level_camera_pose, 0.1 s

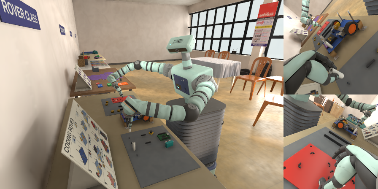R -201 524 1352, 29 95 11, 35 0 -93, 39, tips 13 4 97, 13 74 97, 5 37 63. L -79 479 752, 0 100 0, 33 0 -94, 6, tips 14 -29 104, 20 -50 105, 6 -47 105. Base. Camera 560, 0 35 94, 100 1 0
R450631588529595511535500407039t500500500i500500500m500500500 L480620438500600500533500406006t500500500i500500500m500500500 B500500500

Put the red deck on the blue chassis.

R450631588529595511535500406038m500499499 L484609450500600500533500406000t500493497i499505498m500503498
